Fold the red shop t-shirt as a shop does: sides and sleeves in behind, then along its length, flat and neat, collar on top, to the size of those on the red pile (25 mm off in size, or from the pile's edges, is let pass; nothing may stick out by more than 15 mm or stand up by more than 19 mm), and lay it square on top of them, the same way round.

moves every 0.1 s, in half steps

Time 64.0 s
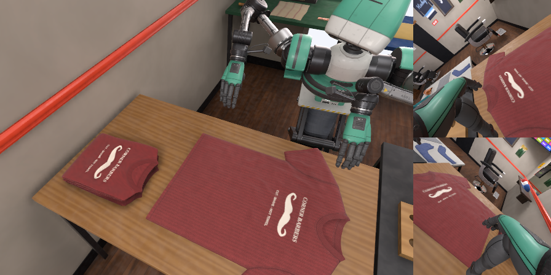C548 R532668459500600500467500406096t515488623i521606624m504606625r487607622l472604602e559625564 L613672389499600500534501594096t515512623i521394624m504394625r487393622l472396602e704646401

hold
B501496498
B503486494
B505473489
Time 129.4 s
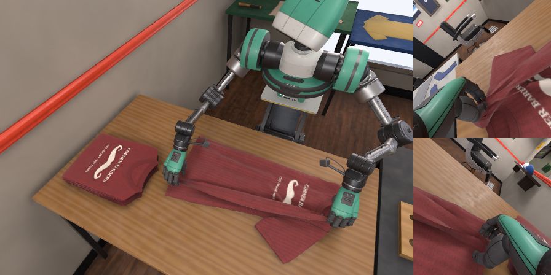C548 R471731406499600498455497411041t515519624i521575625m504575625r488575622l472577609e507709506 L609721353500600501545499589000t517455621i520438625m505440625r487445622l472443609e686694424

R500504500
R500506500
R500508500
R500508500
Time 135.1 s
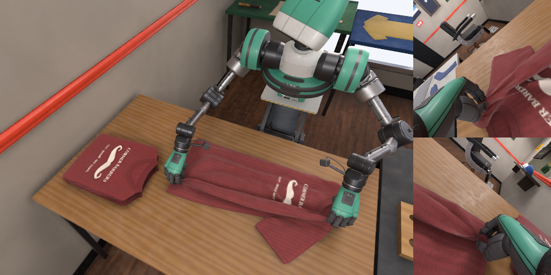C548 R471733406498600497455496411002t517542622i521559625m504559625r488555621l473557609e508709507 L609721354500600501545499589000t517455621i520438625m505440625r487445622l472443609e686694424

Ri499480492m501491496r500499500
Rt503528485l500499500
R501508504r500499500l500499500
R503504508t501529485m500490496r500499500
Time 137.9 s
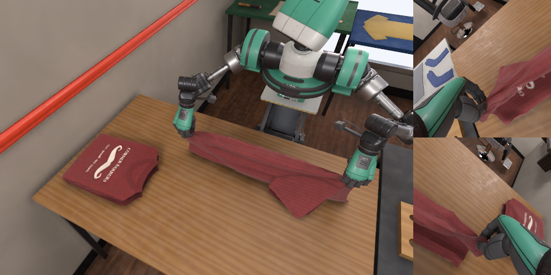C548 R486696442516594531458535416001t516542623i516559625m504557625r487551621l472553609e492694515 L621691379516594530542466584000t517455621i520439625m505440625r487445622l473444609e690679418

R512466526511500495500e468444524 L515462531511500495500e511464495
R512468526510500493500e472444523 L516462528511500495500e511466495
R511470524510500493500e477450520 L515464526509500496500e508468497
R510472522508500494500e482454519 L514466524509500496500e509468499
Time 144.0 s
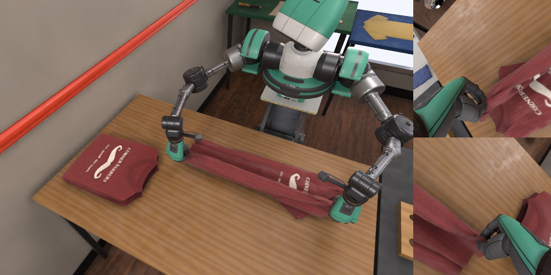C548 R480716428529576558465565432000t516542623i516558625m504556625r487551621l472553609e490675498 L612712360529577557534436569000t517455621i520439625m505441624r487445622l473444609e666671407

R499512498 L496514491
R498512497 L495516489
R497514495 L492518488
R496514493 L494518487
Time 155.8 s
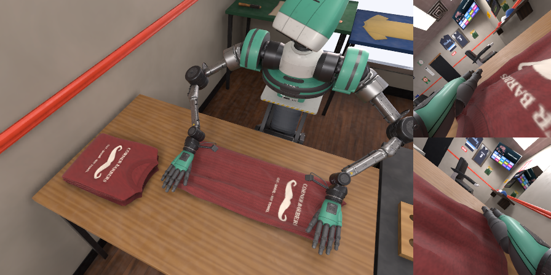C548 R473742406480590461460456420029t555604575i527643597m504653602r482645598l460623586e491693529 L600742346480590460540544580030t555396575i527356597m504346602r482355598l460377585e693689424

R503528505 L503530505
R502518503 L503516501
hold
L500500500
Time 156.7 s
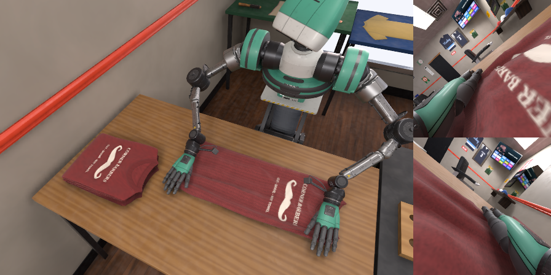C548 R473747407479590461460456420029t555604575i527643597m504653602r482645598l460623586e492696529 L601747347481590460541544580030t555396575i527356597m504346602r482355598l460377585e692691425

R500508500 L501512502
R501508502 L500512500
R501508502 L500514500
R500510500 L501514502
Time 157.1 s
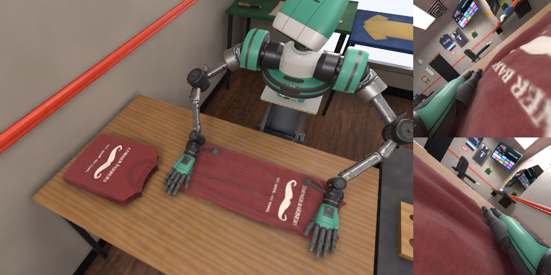C548 R473749407480590460460455420029t555604574i527643597m504653602r482645598l460623586e493697529 L601750347480590460541544580030t555396575i527356597m504346602r482355598l460377585e691693426

R500510500 L501514502
R501510502 L500514500
R498508501 L500516500
R500508500 L501516502500500500500
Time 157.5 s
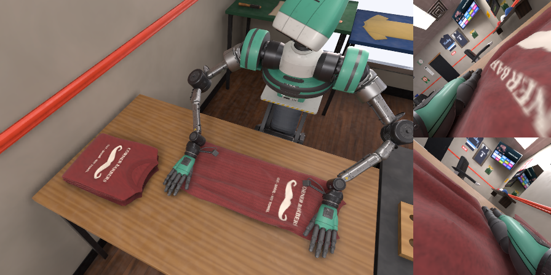C548 R473750407480589460460455420029t555604574i527643597m504653602r482645598l460623586e493698528 L601752347480589460540545580029t555396573i527356597m504346602r482355598l460377585e691694426

R500510500 L501518502
R500510500
R499510498 L503518501
R499510498t500499501 Lt501501502
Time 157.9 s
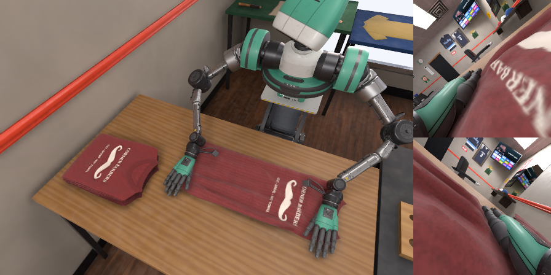C548 R473751407480589460460455420028t555605573i527643597m504653602r482645598l460623586e494698528 L601752347479589460540545580029t555395573i527356597m504346602r482355597l460377585e690694426

R500510500
hold
Lt501502503
Rt502498502
Lt501502503
Lt502502502
Rt502498502
Lt502503502
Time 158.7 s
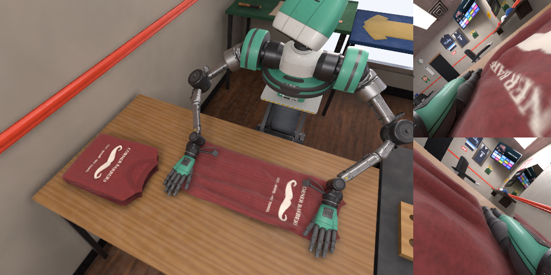C548 R473751407480589460459455420029t555604574i527643597m504653602r482645598l460623586e494698528 L601752347479589460540545580030t556396574i527356597m504346602r482355597l460377585e690694426

Rt502498503
Lt501502503
hold
hold
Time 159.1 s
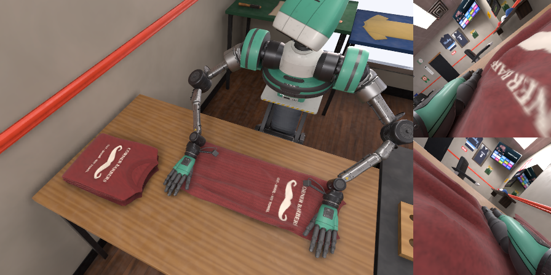C548 R473751407480589460459455420029t556604575i527643597m504653602r482645598l460623586e494698528 L601752347479589460540545580030t556396574i527356597m504346602r482355597l460377585e691694426

hold
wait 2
Lt500502503
hold
hold
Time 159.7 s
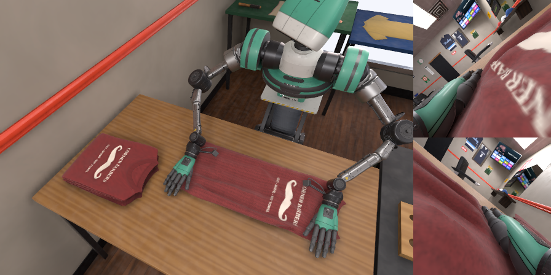C548 R473751407480589460459455420029t556604575i527643597m504653602r482645598l460623586e494698528 L601752347479589460540545580030t556396574i527356597m504346602r482355597l460377585e691694426

Rt500499502
R499514498
R499516498t501498501 L501522502
R498518501t501498502
R500520500t501498502
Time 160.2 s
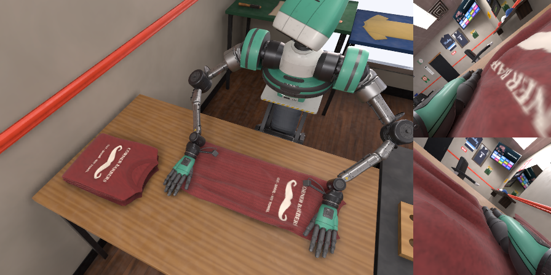C548 R473751407480589459459455421029t555604574i527643597m504653602r482645598l460623586e494699528 L601752347479589460540545580030t556396574i527356597m504346602r482355597l460377585e690695426

Rt502498502 L503524501
R500522500
R500522500
Rt502498503
hold
R500522500 Lt500502504
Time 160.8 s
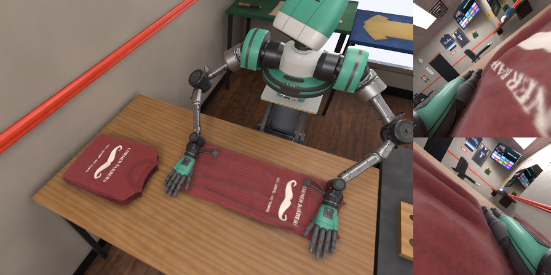C548 R473751407480589459459455421029t556604574i527643597m504653602r482645598l460623586e494699528 L601752347478589460540545580030t556396574i527356597m504346602r482355597l460377585e690695426

hold
Rt502497503 L503526501
hold
R497512499 L505516497t502503504
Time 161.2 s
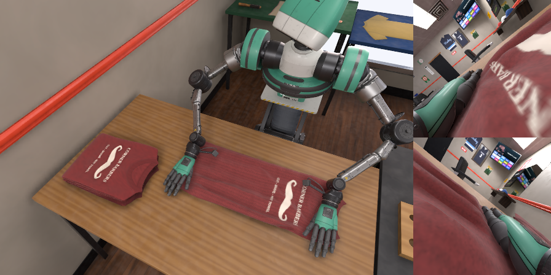C548 R473751407480589459459455421029t555604574i527643597m504653602r482645598l460623586e494699528 L600752347479589460540545580030t555396574i527356597m504346602r482355597l460377585e690695426

R499492498506498501500 L505500497503500493500
R498472497506498501500 L504482495
R498454497506498501500 L504464495503500493500t500502502
R501452494504500502500t500501500 L502458499
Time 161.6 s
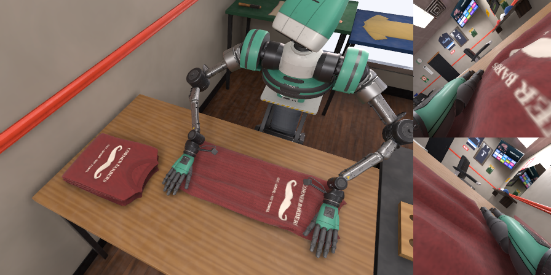C548 R473746407481591462460458419032t557602577i527643597m504653602r482645598l460623586e491695528 L601748346482591462541542581032t556399578i527356597m504346602r482355597l460377585e692692425

R506466494t499502498 L495464503501500497500t499498498
R517480489t498502498 L486476507t500498497
R530486480 L473482513
R546490475 L460486519
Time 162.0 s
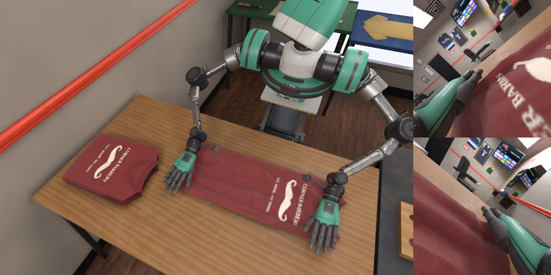C548 R476741404480591463460458419030t556604575i527643597m504653602r482645598l460623586e491694527 L598742348483591462541542581031t556397575i527356597m504346602r482355597l460377585e691690424

R559492470 L448488527t500499499
R569492466e513516465 L441490530e465514487
R572494464 L437492532
R571498465 L437494532
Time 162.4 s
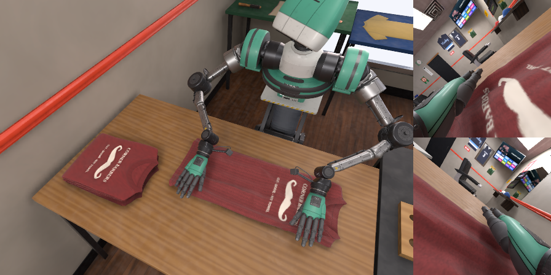C548 R489739398480591463460458419030t556604575i527643597m504653602r482645598l460623586e494698520 L587740353483591462541542581030t556396574i527356597m504346602r482355597l460377585e684693422

R566500469 L443500533t501500500
R548500478 L458500523
R524500489 L481500510t499500500
Lt497499500
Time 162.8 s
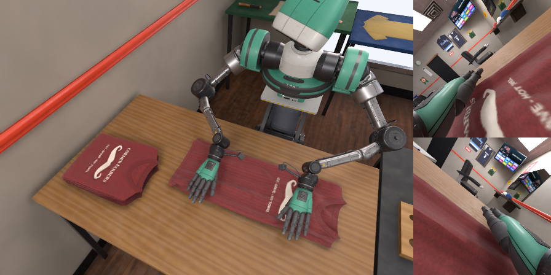C548 R499739393480591463460458419030t556604575i527643597m504653602r482645598l460623586e498702514 L578740358483591462541542581030t557397574i527356597m504346602r482355597l460377585e678697421

Lt496499500
Lt499500500
R509500496 L499498498499500503500
R529498486499500498500 L495494496498500504500
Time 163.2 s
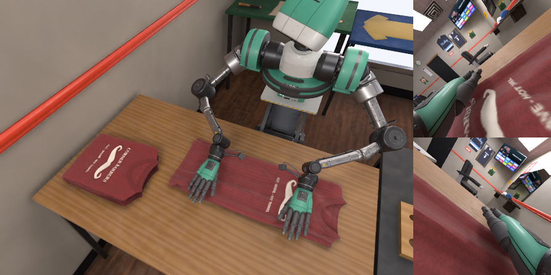C548 R500739393480591463460458419030t556604575i527643597m504653602r482645598l460623586e498702514 L578739358482591462541542581030t555396574i527356597m504346602r482355597l460377585e678697421

R548498475 L495494496498500504500
R559498470 L498498497499500503500
R561498469498500501500e527514461 L499504498
R557498470497500499500e526510463 L500508500
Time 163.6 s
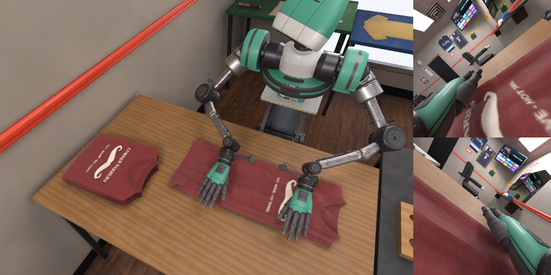C548 R511739387481591462460458419030t556604575i527643597m504653602r482645598l460623586e503705507 L577739357480590461540544581030t555396574i527356597m504346602r482355597l460377585e678697421

R548498475e525510469 L500512500
R540500481e521508474 L501516502
R529510486 L499522503
R519524490 L498526501
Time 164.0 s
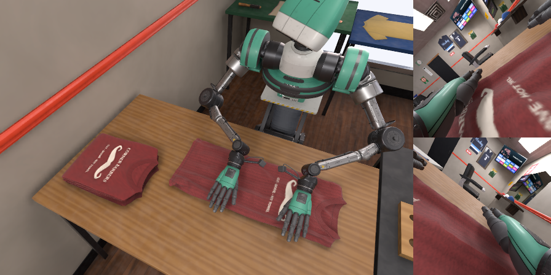C548 R520739382481590462459457419030t556604575i527643597m504653602r482645598l460623586e508707501 L577742357480590461540543581030t555396574i527356597m504346602r482355597l460377585e677699422

R514538496 L500528500
R508546497 L500528500
R504538499 L501522502
R503518501
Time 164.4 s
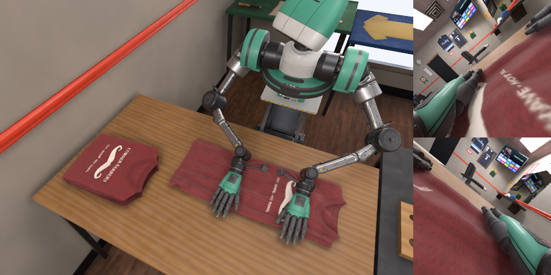C548 R522748381481590462460457419030t556604575i527643597m504653602r482645598l460623586e511710500 L577748357480590461540543581030t555396574i527356597m504346602r482355597l460377585e676701423

hold
R500500500
hold
hold
R500502500 L500502500
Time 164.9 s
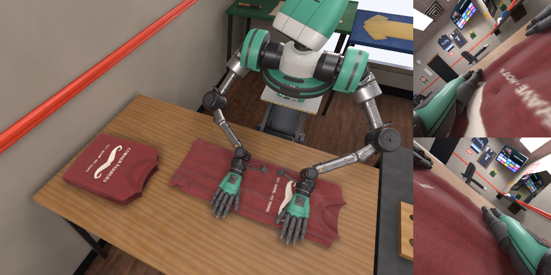C548 R522748381481590461460457419030t556604575i527643597m504653602r482645598l460623586e511710501 L577748357480590461540544581030t555396574i527356597m504346602r482355597l460377585e676701423

R501506502 L500508500
R501512502 L500512500
R501512502 L500514500
R500510500 L501514502
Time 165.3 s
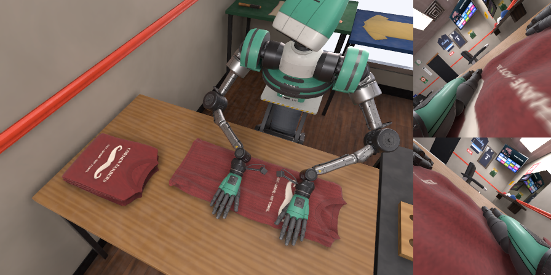C548 R522750382481590461460457419030t556604575i527643597m504653602r482645598l460623585e512711501 L577751357480590461540543581030t555396574i527356597m504346602r482355597l460377585e676702424

R501510502 L501514502
R501512502 L501516502
R501512502 L501516502
R498514501 L501516502
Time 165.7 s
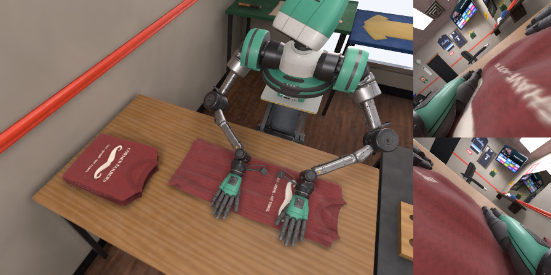C548 R522751382481590461459457420029t555604574i527643597m504653602r482645598l460623585e513711501 L577752358480590461540544581030t555396573i527356597m504346602r482355597l460377585e675703424

R498516501 L501518502t501500501
R498516501 L501520502
R498518501l500499500 Lt501501502
R498520501 L502522499
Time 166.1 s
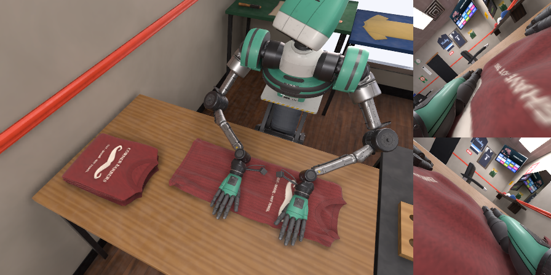C548 R522752382482590460459456420029t555605573i527643596m504654601r482645597l460622585e513711501 L577752358479590462540544581030t556396574i527356597m504346602r482355597l460377585e675703424

Rl500500499
R498520501r500499500 Lt502502502
hold
Rt501499502m501499501l500500501
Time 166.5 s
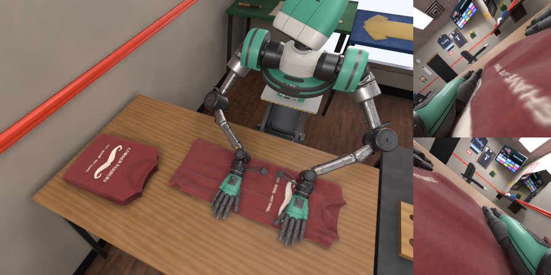C548 R522752382482590460459456420029t555605573i527643596m504654601r482645597l460623584e513711501 L576752358479590462540544581030t556396574i527356597m504346602r482355597l460377585e675703424

Rr500499501l500499501 Lt501502502
Rr501500500
R497518502t502498502l500499501 L503518498
R497502502t501498502m500499502 L503504501t501501502
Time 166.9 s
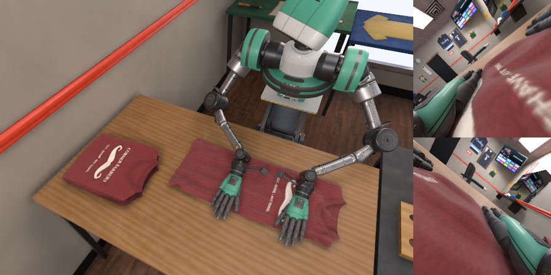C548 R522752382482590461459457420029t556604574i527643596m505654601r483645597l460623585e513711501 L577752358479590462540543581030t556396574i527356597m504346602r482355597l460377585e675703424

R494486502502500503500r500500501l500500501 L500488500
R494466502t501498502 L497470499497500495500
R492454503501500504500m499500500 L494454502
R491454504t500501500m500501499 L492456506t499499499
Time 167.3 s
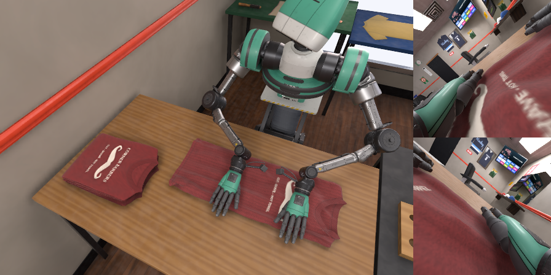C548 R521745382480590462460457419031t557602576i527643596m504653603r483645597l460623586e511710501 L576745358481590461541543580031t557397576i527356597m504346602r482355597l460377585e676701423

R486468507t499502499 L487466506
R476480511l500500499 L475478509
R463490517 L461488514
R447496525e469482530 L447494521e457508493
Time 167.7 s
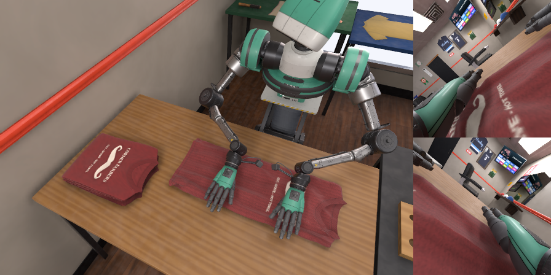C548 R515741385479590462460456419030t555604575i527643596m505654602r483645597l460622585e507708504 L570742360481590461541543580030t556396575i527356597m504346602r482355597l460377585e672701422

R437496532e464480536 L437494525e448508494
R434496531e466480539 L434494527
R441500530e471482536 L440498525
R451498523l500500501 L450498519
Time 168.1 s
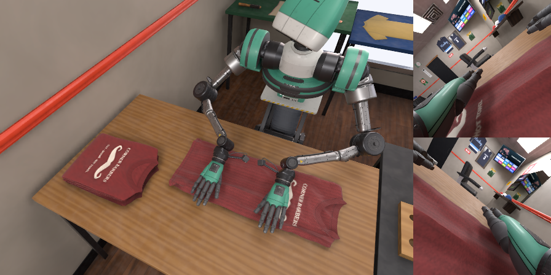C548 R502740391479590462460456419030t555604575i527643596m505654602r483645597l460623585e500704512 L557741365481590461541543580030t556396575i527356597m504346602r482355597l460377585e661704421

R464502519 L464502514
R477516513 L478516510
R486530507 L486530507
R492538506 L491538504
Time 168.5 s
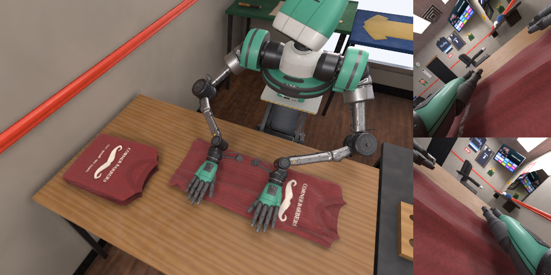C548 R497744394479590462460457419030t555604575i527643596m505654602r483645597l460623586e499703515 L552745367482590461541543580030t556396575i527356597m504346602r482355597l460377585e655706422

R495536503 L495536503
R497522502l500500499 L498522501
hold
hold
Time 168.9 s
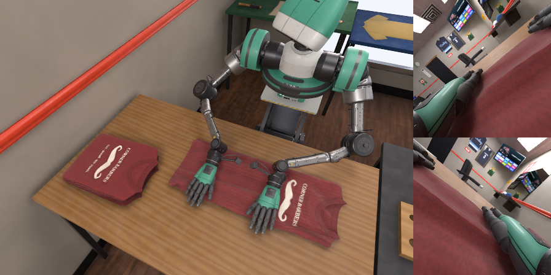C548 R497748394479590461460456419030t555604575i527643596m505654602r483645598l460622585e500705516 L552749367481590461541543580030t556396575i527356597m504346602r482355597l460377585e654707424

hold
R501504502 L501502502
R501510502 L501508502
R501514502 L501514502
R500514500 L500514500
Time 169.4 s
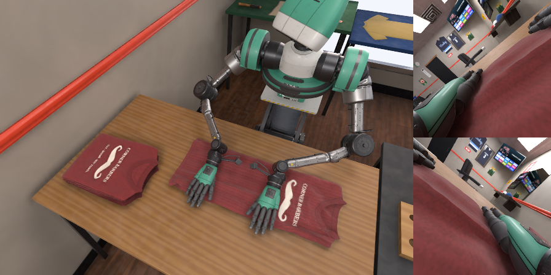C548 R497750394480590462460456419030t555604575i527643596m505654602r483645598l460623585e501705516 L552750367482590461541543580030t556396575i527356597m504346602r482355597l460377585e654708424

R500512500 L500514500
R500510500 L500514500
R501512502 L501516502
R500514500 L501518502
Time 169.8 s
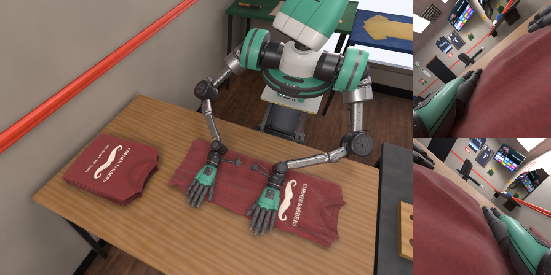C548 R497751394480590461460456420029t555604574i527643596m505654602r483645598l460623585e501706516 L552752367481590461540544580030t555396574i527356597m504346602r482355597l460377585e654708425

R500516500 L500518500
R501518502t501499501 L502520499
R500520500 L502520499
L503522501
R499522503l500500501
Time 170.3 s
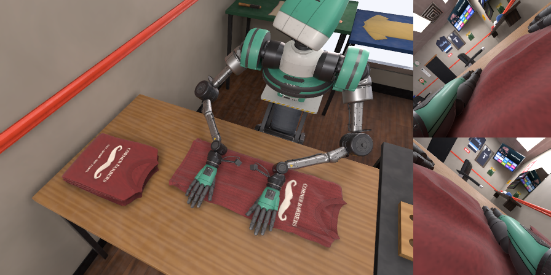C548 R497751394480590460460456420029t555605573i527643596m505654602r483645597l460623585e502706516 L552752367480590461540544580029t555395573i527356596m504346601r482355597l460377585e654709425

Rt502498502 Lt501502502
Rm500500499
L502522499t502502502
Rt502498503
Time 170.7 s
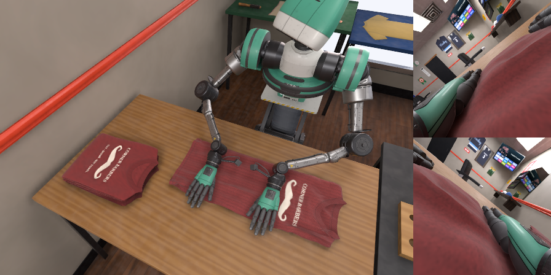C548 R497751394481590460460456420029t555605573i527643596m505654602r483645597l460623586e502706516 L552752367480590461540544581029t554395574i527356596m504346601r483355597l460377585e654709425

Rr499500500 Lt503503502
Rm500500501 Ll500501499
R498518501t503497503 L503518501t503503503
R501504504504500502500t502497503 L503504505t504503503l500500499
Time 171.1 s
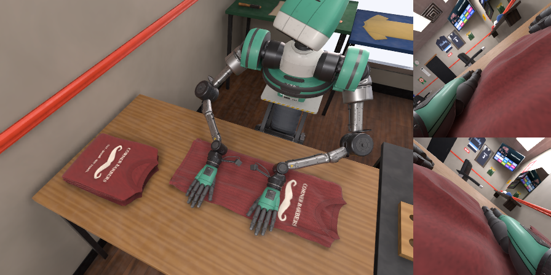C548 R497751394480590461460456420030t555604574i527643596m505654601r482645597l460623586e502706516 L552752367480590461540544581030t554396574i527356596m504346601r483355597l460378585e654709425

R501486509m500500499 L503488508498500494500l500499500
R502468511m500501498 L505470511t503502502
R506456513 L506456513
R510456515501500502500t500501499m500501498 L510454515t499499499
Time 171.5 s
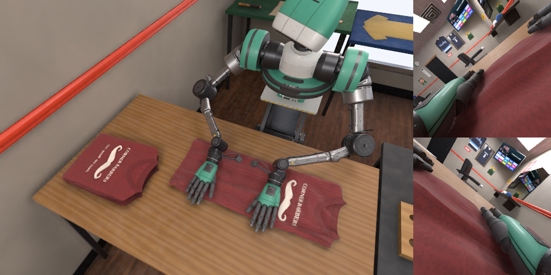C548 R498746396480590462460457419031t557602577i527643596m505652604r482645597l460623586e499705518 L553747369482590461541543581032t558398577i527356596m504346602r483355597l460377585e656708424

R510466519t499502498m500502497 L513466520499500498500t498498498
R512482526 L513482527t498498498
R517494532m500503497 L517492532e522498500
R520498542 L522496541
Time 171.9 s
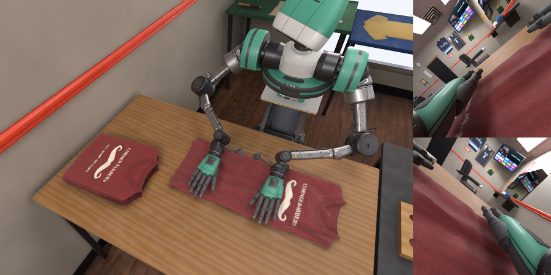C548 R501741401479590463460457419029t556603575i527643596m505652604r482645597l460623586e497703522 L555742375482590461541543580030t556396574i527356596m504346602r483355597l460377585e660708424

R525496548m500503496e489488538 L526494550
R530496557e488486544 L529496558
R532498563500500500500m500500499e490486547 L532496563
R534500569m500499501 L534498569
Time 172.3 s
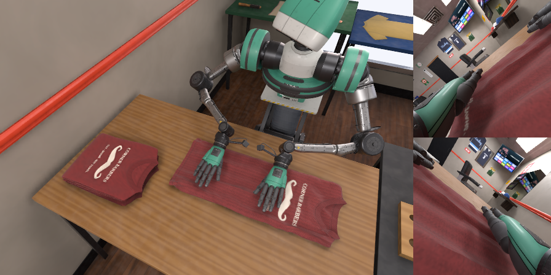C548 R506741413479590462460457419030t556604575i527643596m505654601r482645597l460623586e495701531 L561741387482590461541543580030t556396574i527356596m504346602r483355597l460377585e666709427

R535498571 L536496569
R536498569 L536498572
R536498569 L536498569e529504515
R534500566 L534498566e525502512
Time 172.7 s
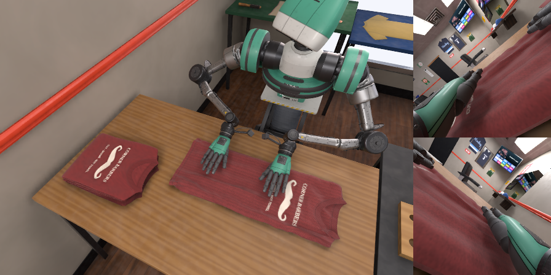C548 R514740428479590462460457419030t556604575i527643596m505653602r482645597l460623586e494697542 L569741402482590461541543580030t556396574i527356596m504346602r483355597l460377585e673710431

R531500561 L531500561
R528500553 L526500554
R525500546 L524500547
R521502539 L519502540
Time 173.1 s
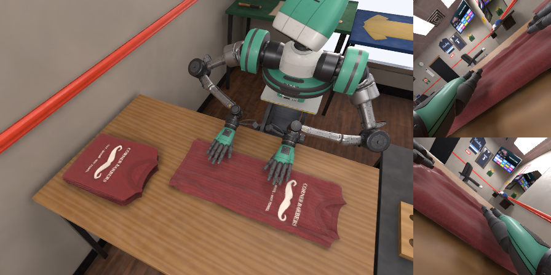C548 R520740439479590462460457419030t556604575i527643596m505653602r482645597l460623586e494693549 L575740413482590461541543580030t556396574i527356596m504346602r483355597l460377585e677712434

R517508532 L517508532
R513520527 L513520527
R512532521e502500506 L512530521
R508536516 L509536518
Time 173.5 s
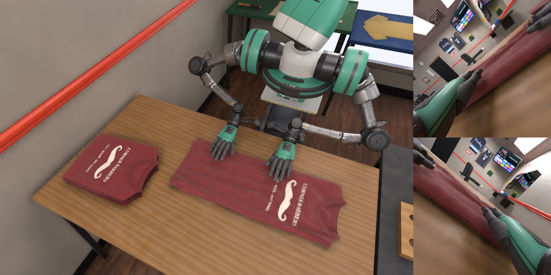C548 R523744445479590463460457419030t556604575i527643596m505653602r482645597l460623586e494692551 L578744419482590461541543580030t556396574i527356596m504346602r483355597l460377585e680713437

R506532513 L506532513e503502505
R504520507 L503520508
hold
R500500500
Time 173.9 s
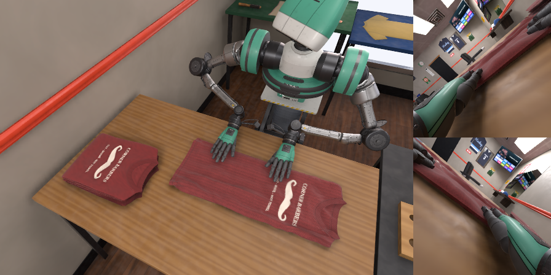C548 R524748447479590463460457419030t556604575i527643596m505653602r482645597l460623586e495693552 L578748421482590461541543580030t556396574i527356596m504346602r483355597l460377585e680713438

hold
R500500500 L500502500
R500506500 L500508500
R501512502 L500512500
R501512502 L501514502
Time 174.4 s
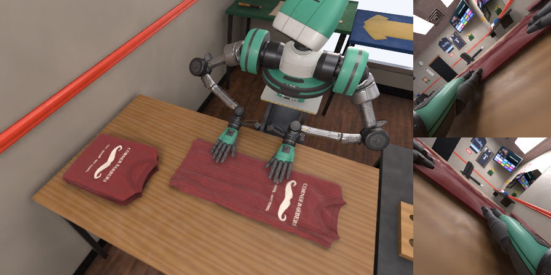C548 R524750447479590463460457419030t556604575i527643596m505653602r482645597l460623586e495693552 L578750421482590461541543580030t556396574i527356596m504346602r483355597l460377585e680713438

R501508502 L501514502
R500508500 L501514502
R500510500 L500512500t499500501
R500510500 L500512500
